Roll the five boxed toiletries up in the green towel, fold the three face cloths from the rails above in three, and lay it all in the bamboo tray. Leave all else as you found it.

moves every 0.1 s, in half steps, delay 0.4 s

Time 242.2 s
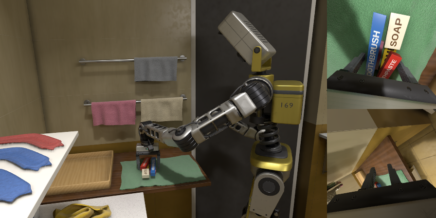C513 R533621576432571519568570480034e635615565 L476641521500600500400500498089e519580463

L500500500500500500497
hold
L503500500500500500497
L503500500
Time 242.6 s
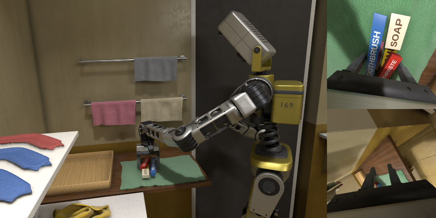C513 R533621576432571519568570480034e635615565 L477641521500600500400500498083e519580463

L503500500500500500497
hold
L500500500500500500497
hold
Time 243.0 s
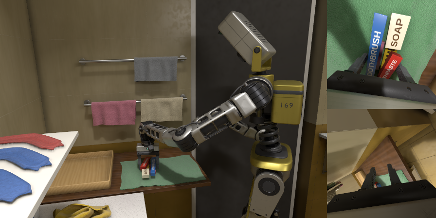C513 R533621576432571519568570480034e635615565 L477641521500600500400500498077e519580463

L500500500500500500497
hold
hold
hold
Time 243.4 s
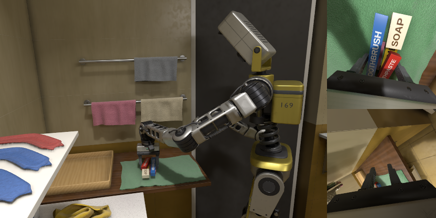C513 R533621576432571519568570480034e635615565 L477641521500600500400500498071e519580463

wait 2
L500500500500500500497
hold
L500500500500500500497
L500500500500500500497
L500500500500500500497
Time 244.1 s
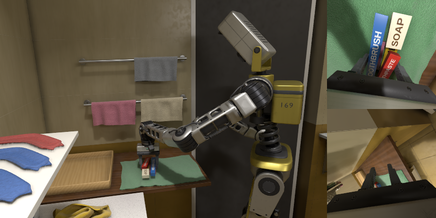C513 R533621576432571519568570480034e635615565 L477641521500600500400500498068e519580463

L500500500500500500497
hold
L500500500500500500497
hold
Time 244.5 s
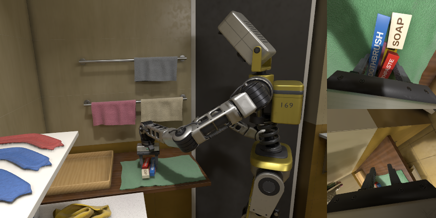C513 R533621576432571519568570480034e635615565 L477641521500600500400500498062e519580463

hold
L500500500500500500497
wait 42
L503498500
L503496500500498500500
L501494502
L501494502501496502500
L503496500501492502500
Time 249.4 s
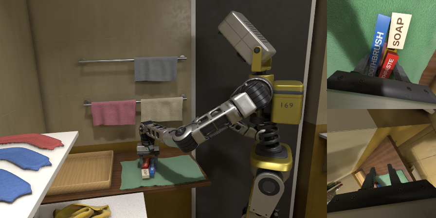C513 R533621576432571519568570480034e635615565 L477641521500600500400500498061e519580463

L503498497498488501500
L504500499499488498500
L506500501500488500500
L506500498500486500500
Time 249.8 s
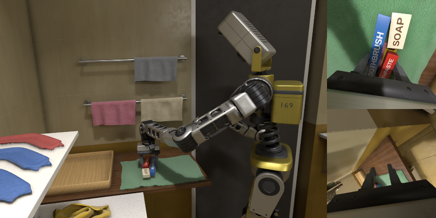C513 R533621576432571519568570480034e635615565 L478640521500600501400500496061e519580462

L503500497500488500500
L500502497500492500500
L500504500
L500504500
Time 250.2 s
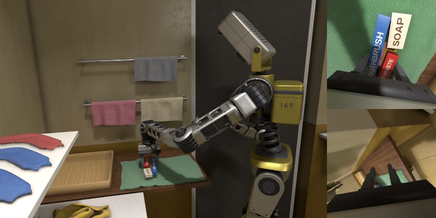C513 R533621576432571519568570480034e635615565 L479640521500600500401500487061e519581461

hold
L500502500
hold
L500500500
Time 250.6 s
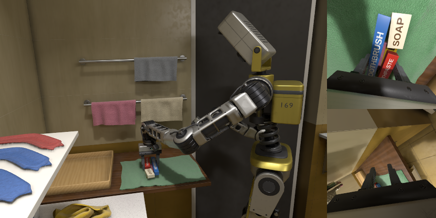C513 R533621576432571519568570480034e635615565 L479641521500600500402500482061e520581461

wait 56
L500500500500500500513
hold
hold
hold
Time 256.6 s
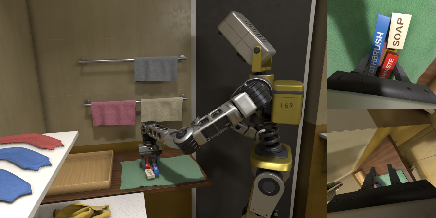C513 R533621576432571519568570480034e635615565 L479641521500600500402500482061e520581461

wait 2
L500488500
L500476500
L500466500
L500464500500500500496
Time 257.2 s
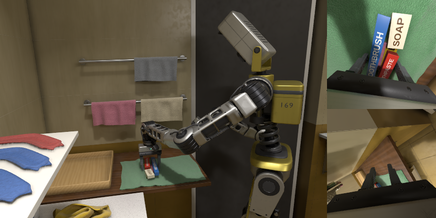C513 R533621576432571519568570480034e635615565 L479641521500600500402500482074e520581461

L499466496
L500472490499500498476
L502478468
L502484442500500500482
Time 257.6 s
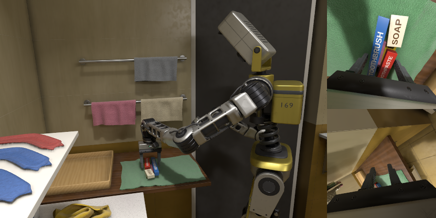C513 R533621576432571519568570480034e635615565 L479637521500600500402500482074e519580460

L504492422
L506496418500500500491e509492423
L506500418
L504506419499500498492
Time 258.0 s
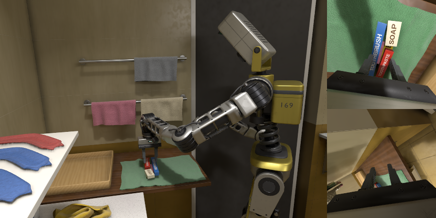C513 R533622576432571519568570480034e635615565 L479630516500600500402500482032e518578454

L502510429
L502514445
L499524467
L500532487
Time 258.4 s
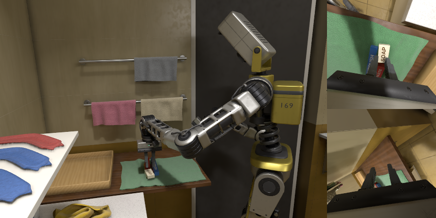C513 R533622576432571519568570480034e634615565 L480629498499600500402499482011e521577437

L500532497
L498524501500500500503
L496514508
L497506515500500500496
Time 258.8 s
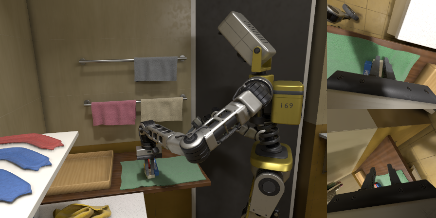C513 R533621576432571519568570480034e634615565 L480632489500600500402500482011e524576432

L496500521
L496498521
L498496510
L502494499500500500503
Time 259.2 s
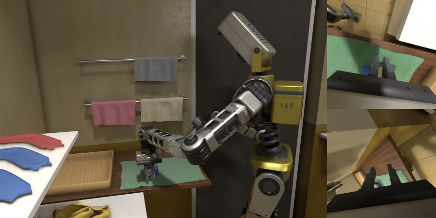C513 R533621576432571519568570480034e634615565 L480638489500600500402500482014e524578434

L505486491
L509474492500500500507
L516460497
L521450504501500502505
